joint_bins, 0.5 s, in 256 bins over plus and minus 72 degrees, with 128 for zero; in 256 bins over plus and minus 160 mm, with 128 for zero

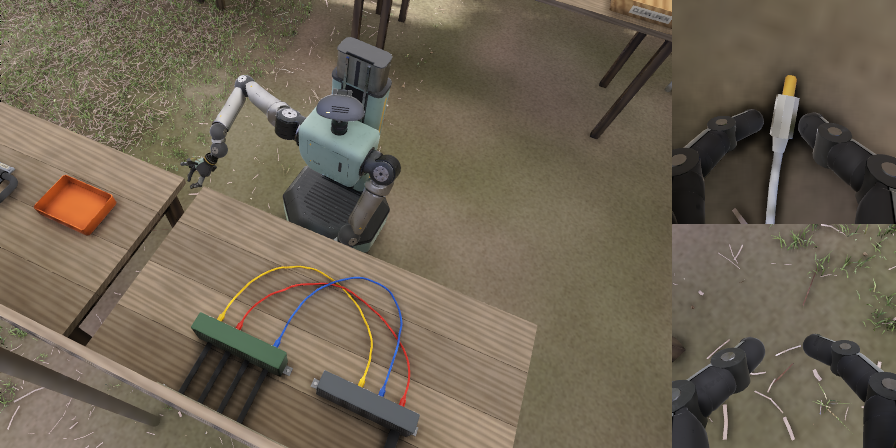R joints 104 117 -114 131 -47 -43 -150, 397 -582 402, 58 -41 -71, -57 -82 1, 25, tips 0 -22 145, 23 102 129, 0 21 147, -23 101 131. L joints 30 -2 -44 35 -3 -87 -123, 489 181 18, -17 52 -84, 95 31 0, 23, tips 0 19 145, 23 -103 129, 0 -22 148, -23 -102 130. Torso joints 186. Base. Camera 1177 527 2148, -46 -20 -86, -49 87 6

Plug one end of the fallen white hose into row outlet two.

128 128 128 128 128 128 128 50 128 128 128 128 128 128 128 128 128 128 128 128 125 133 127 143 126 119 128 0 128 125 128 128 128 128 128 132 128 128 128 128 128 128 128 128
